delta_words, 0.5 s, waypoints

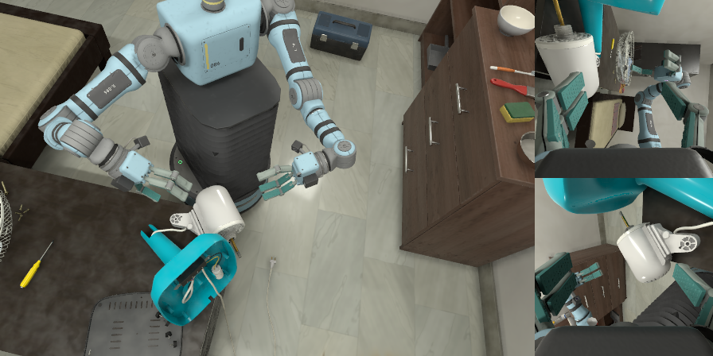R -165 746 345, 69 70 -20, -67 72 19, 119. L 55 774 399, -92 17 -35, -15 -99 -8, 96. Camera 966, 7 88 48, 100 -9 0

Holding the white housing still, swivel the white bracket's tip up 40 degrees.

R down 101 tipaway 0 L down 101
